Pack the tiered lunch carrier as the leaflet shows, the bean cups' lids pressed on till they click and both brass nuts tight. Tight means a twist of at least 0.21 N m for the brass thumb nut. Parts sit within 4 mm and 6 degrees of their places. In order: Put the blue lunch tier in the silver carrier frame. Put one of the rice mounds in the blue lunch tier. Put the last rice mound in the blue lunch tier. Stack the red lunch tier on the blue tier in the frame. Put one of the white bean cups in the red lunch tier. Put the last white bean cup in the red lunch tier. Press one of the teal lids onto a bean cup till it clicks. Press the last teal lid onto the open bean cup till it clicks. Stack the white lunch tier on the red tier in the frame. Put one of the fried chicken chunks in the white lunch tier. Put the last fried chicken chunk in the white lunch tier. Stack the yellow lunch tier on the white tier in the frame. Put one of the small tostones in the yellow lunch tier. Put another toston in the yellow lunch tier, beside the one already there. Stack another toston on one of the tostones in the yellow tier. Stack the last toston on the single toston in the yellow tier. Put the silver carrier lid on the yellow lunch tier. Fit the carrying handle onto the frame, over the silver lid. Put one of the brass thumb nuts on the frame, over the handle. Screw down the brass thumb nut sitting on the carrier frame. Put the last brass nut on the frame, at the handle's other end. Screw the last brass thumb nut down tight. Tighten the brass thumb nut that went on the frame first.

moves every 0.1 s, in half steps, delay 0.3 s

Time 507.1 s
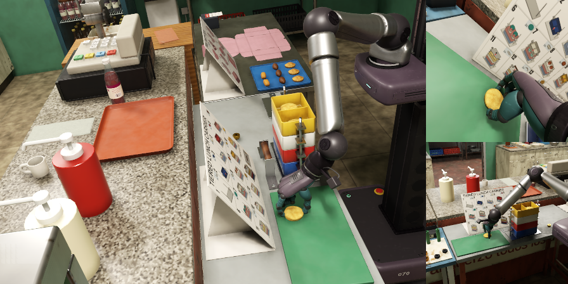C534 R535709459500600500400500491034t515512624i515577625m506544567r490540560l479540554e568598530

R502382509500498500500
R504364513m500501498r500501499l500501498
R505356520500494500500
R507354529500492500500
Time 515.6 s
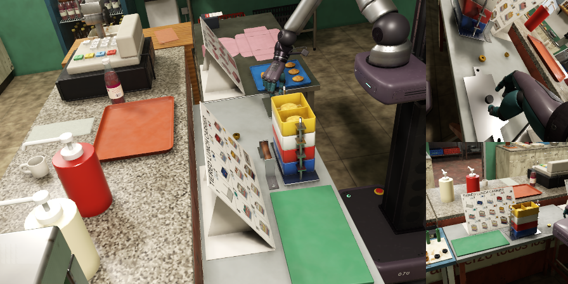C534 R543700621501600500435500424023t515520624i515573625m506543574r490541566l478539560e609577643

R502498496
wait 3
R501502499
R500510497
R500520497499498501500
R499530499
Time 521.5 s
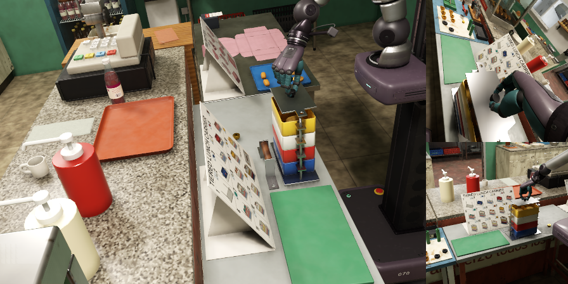C534 R545645524500600499436499423009t515529624i516562625m507545563r490543556l478542551e620542586

R503498503
R503498506
hold
hold
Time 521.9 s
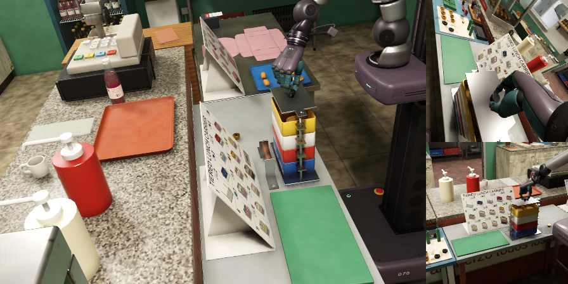C534 R545645524500600499436499423009t515529624i516562625m507545563r490543556l478542551e620542586

hold
hold
R503500503
R504504502501504504500
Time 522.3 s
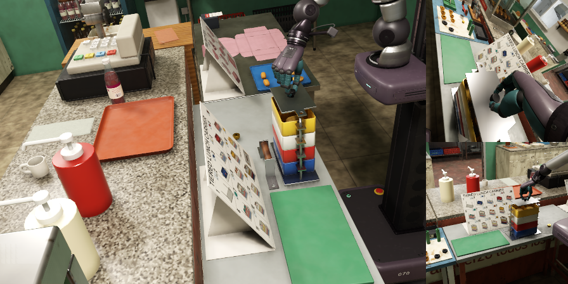C534 R545645525500600499436499423009t515529624i516562625m507545563r490543556l478542551e620542587

R505508503
R504510502501504504500
R503510503
R501512501
R501512501
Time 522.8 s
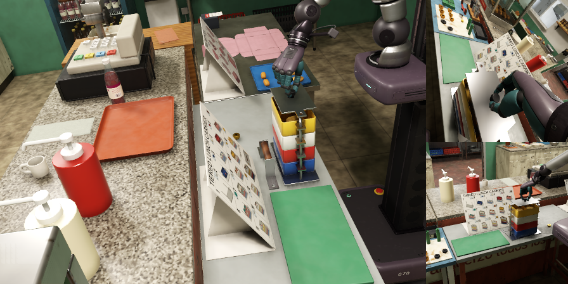C534 R545646525499600500435499424009t515529624i516562625m507545563r490543556l478542551e621542586

R503512500t502511497i501490497
R503512503
R503512503
R503512503
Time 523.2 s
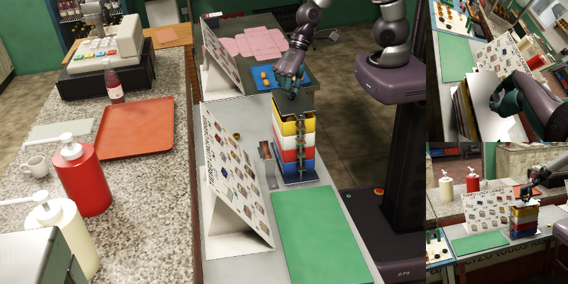C534 R545648525498600500434498425009t515529624i516562625m507545563r490543556l478542551e619542586

R504512502
R504512502
R504512502
R503512503
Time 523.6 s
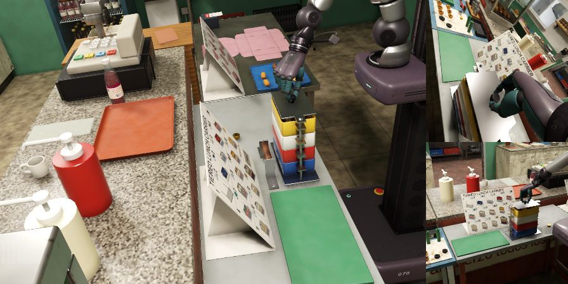C534 R545651525498600500434498425009t515529624i516563625m507545563r490543556l478542551e617542587

R503512503
R503510503
hold
R503496503
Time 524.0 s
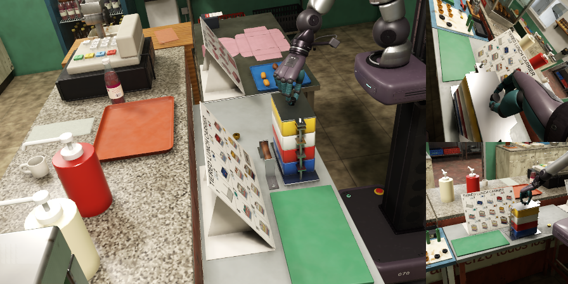C534 R545653525498600500434498425009t515530624i516563625m507545563r490543556l478542551e615543587

hold
hold
hold
hold
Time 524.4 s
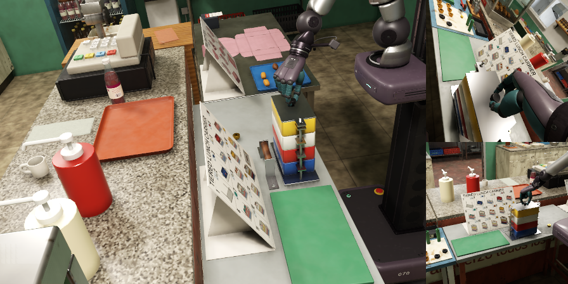C534 R545654525498600500434498425009t515530624i516563625m507545563r490543556l478542551e614543588

hold
R501500501t502509498i501490497
Rt501503500i500498500m500499504
Rt501490502i501514502m499498523r500500502l500500501
Rt500474502i503531502m498519552r500499504
Rt499461498i507536499m498550556r500498507l501498505
Rt499469497i507526497m500562535r500499504
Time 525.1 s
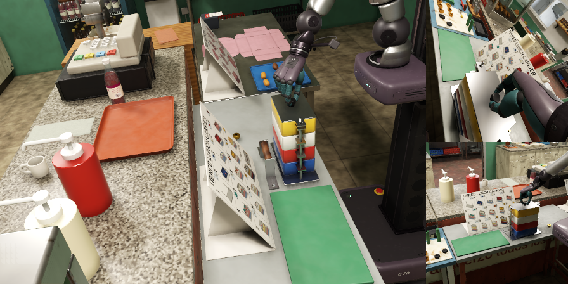C534 R545654525498600500434498425010t515529624i515563626m507544564r490543556l478542551e614543587

R504500502t500482497i505513497m501550515r501497504
Rm502531502r501499503l500500502
Rr500499503l500500502
Rm501502500
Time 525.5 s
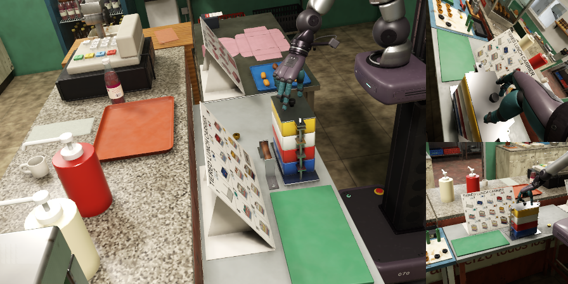C534 R545653525497600500434498425078t515494625i522598627m505577623r490541562l478540555e615543587

Rr500501501l500500502
Rm500499500r500501501
hold
Rl501500501
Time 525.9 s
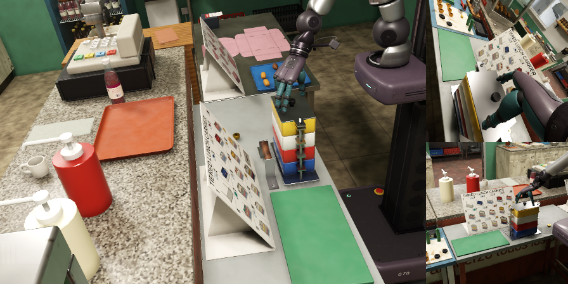C534 R545654525498600500434498425096t515488623i524605624m507607625r490539565l478540557e614543587

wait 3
R503484503
R500470503500502500500
R489454499503512495500
R476448497506522486500
R464452492508532479500
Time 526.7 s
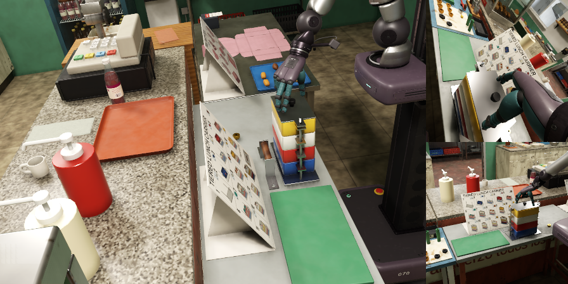C534 R545653525498600500434498425096t516488623i524605624m507606625r490540566l479540559e615543587

R456462493511538477500t499510501i500493501m500494500
R453474496513542475500t499517501i500486501m500488500
R452482497514544474500t500515501i500486501m500488500
R451488496514544474500t500513500i500489500m500488500
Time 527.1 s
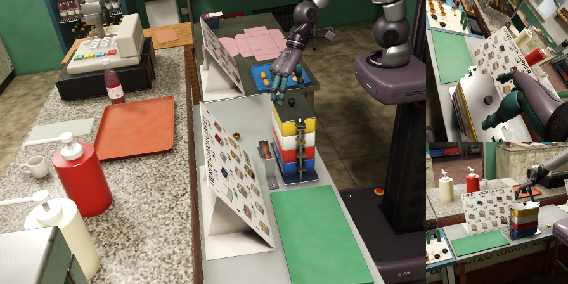C534 R543646524504600502427504431096t516488623i524605624m507606625r490540566l479540559e619542582

R451492496513544475500t500514500i500489500m500488500
R451496496513544475500t500514500i500490500m500488500
R453496496513542475500t500506500i500489500m500488500
R458500498511540477500t500503500i500496500m500493500
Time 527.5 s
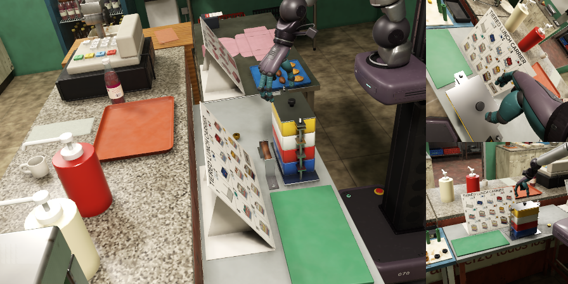C534 R535643523520598506415520451071t515505624i523589626m507592625r490540566l479540559e612543577

R462508497511536479500t500502500i500495500m500495500
R469538498510530481500t500499500i500498500m500499500
R472576499508526485500t500504499i500495499m500497499r500500499l500500499
R479610500505520488500t500501500i500498500m500498500l500499500
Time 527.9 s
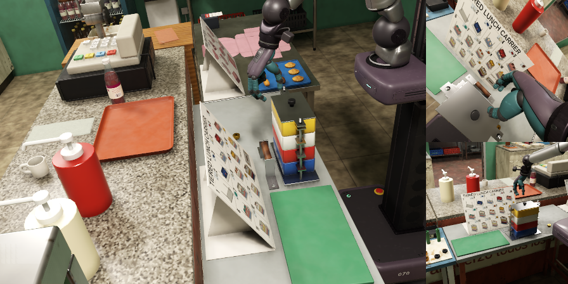C534 R528642522535594506410535473046t515517624i523577626m507578625r490540566l479540559e602547573

R487632501503514492500t500506499i500497499m500496499l500500499
R494642503t500501500i501500500m500499500l500500501
R500646503t500499500i500501500r500500501
R503642503
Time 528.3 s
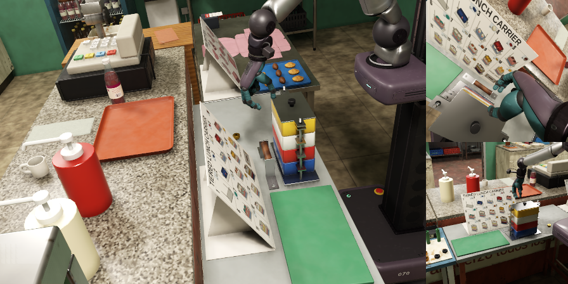C534 R523652521545589504411545489040t515520624i523573625m507575625r490540566l479539559e591553568

R503632503
R503606500i500501500e452550479
R503576503e464538487
R503544503
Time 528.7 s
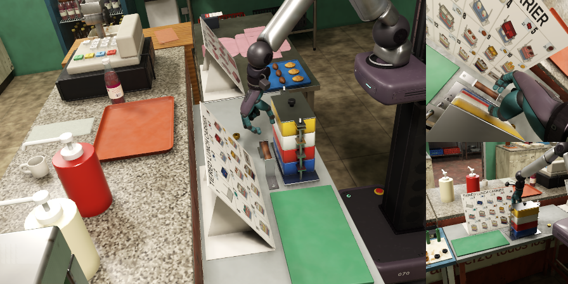C534 R522675522547588504412547493039t515520624i524573625m507574625r490540566l479539560e580561563

hold
hold
hold
hold
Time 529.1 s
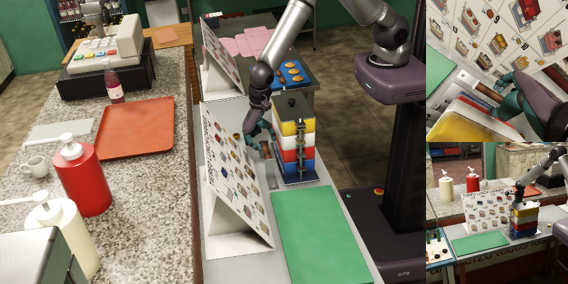C534 R522690521547588504412547493040t515519624i524574625m507574625r490540566l479539560e574568560

R501510501
R503522500
R501534499500502500500
R500538500
